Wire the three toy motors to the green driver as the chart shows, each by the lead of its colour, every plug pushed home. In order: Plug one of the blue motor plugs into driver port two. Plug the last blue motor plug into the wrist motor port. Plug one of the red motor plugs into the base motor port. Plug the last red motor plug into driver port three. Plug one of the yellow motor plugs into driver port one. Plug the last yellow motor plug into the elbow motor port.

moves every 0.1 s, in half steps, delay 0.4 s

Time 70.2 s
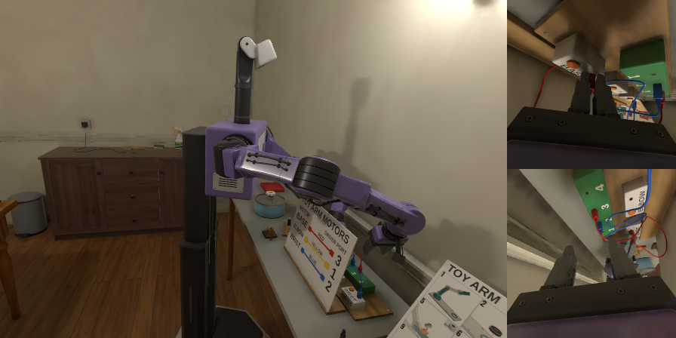C517 R609627453496584555400500493050e539548398 L579652486466575443586500449011e560595590

L500508500
L500500500
L500498500
hold
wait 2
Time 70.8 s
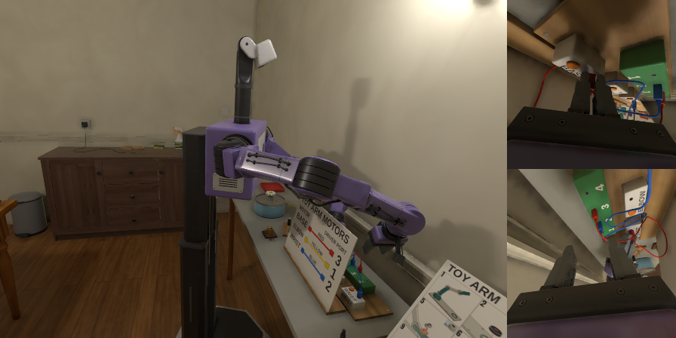C517 R609627453496584555400500493050e539548398 L579652486466575443586500449011e560595590

hold
L500498500500500500510
hold
hold
hold
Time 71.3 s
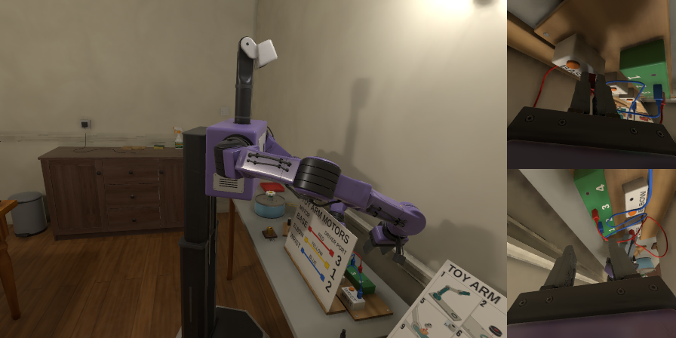C517 R609627453496584555400500493050e539548398 L579652486467576444586500449011e560594590

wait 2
L504484509
L510466520
L511448539502496502500
L505442558505494507524e493476550
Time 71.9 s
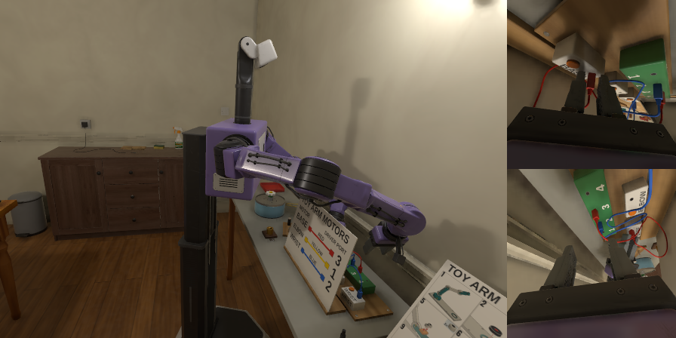C517 R610627453496584555400500493050e539548398 L579652486467576444586500449021e560594590

L495438580510490514500
L481440600512484521500
L466446620517478528500
L453454634520474534500
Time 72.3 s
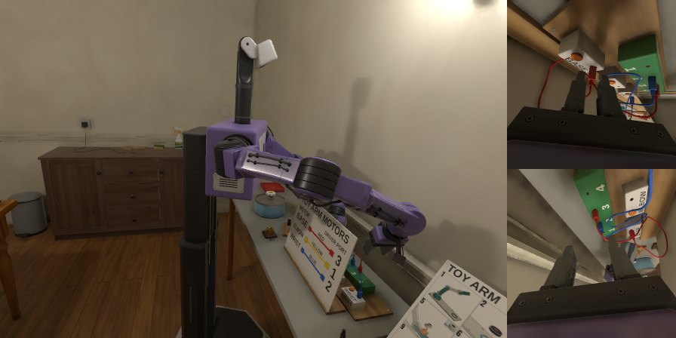C517 R610627453496584555400500493050e539548398 L581646491467576444587501450021e560592594

L443460644524472537500
L440462648525470539500
L438462649527470540500
L438464649529470540500
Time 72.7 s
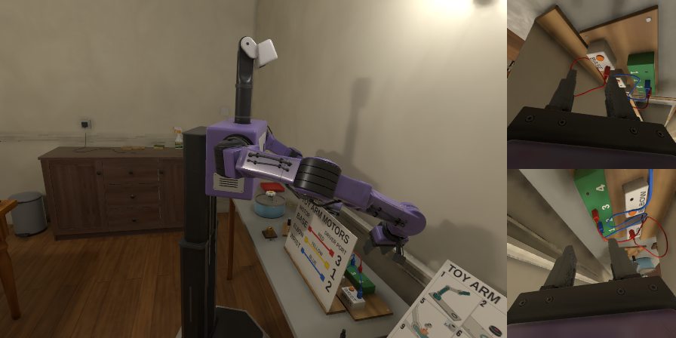C517 R610627453496584555400500493050e539548398 L577635511463576446591518463045e554584612

L437466651533468539500
L439472651537466540500
L441480654543460541500
L441488656550456540500
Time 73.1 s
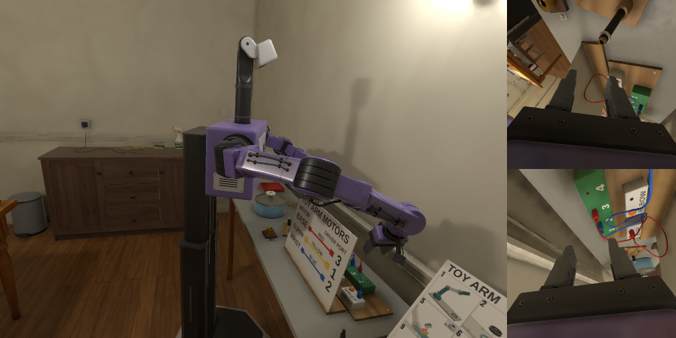C517 R609627453496584555400500493050e539548398 L568629534457575450590539482045e545575626

L442496658556452539500
L444500658560450538500
L444506658564448536500e431430508
L442510658566446537500e443434502
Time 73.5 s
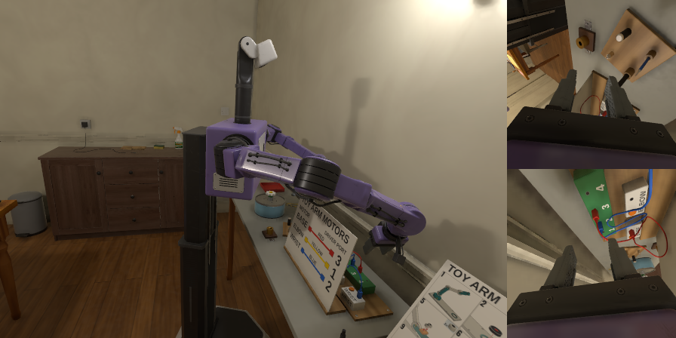C517 R609627453496584555400500493050e539548398 L558625560451575457580559512045e529560637

L437516655566448537500e458440496
L431522650564448538500
L422532644562450540500
L416540637559452544500
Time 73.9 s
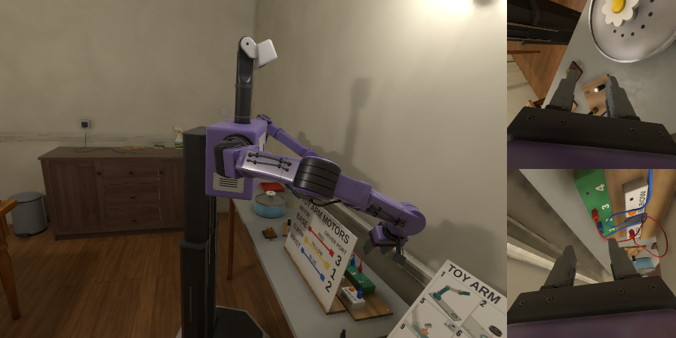C517 R609627453496584555400500493050e539548398 L549625587446578468556562556045e514547641

L411548630559456545500
L410554622557460545500
L419560605552466540500
L433564587543474532500
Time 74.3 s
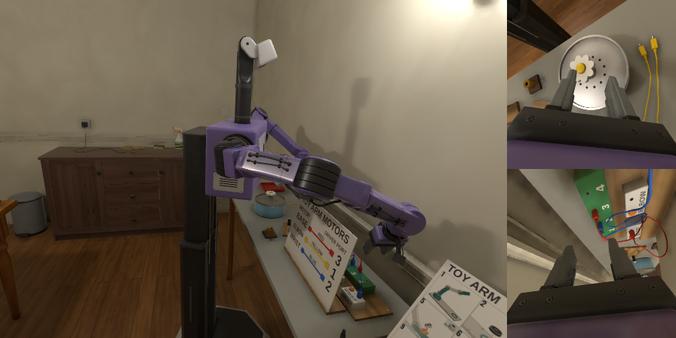C517 R609627453496584555400500493050e539548398 L536630616435573479516540590045e507537641

L450566562532482524500
L466566542523488517500
L481560523
L492550511507498503500
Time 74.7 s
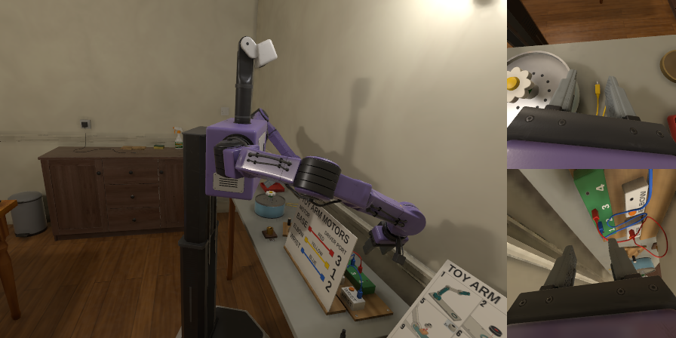C517 R609627453496584555400500493050e539548398 L523639633424563484491514599045e509540641

L498532502
L500516500
hold
hold
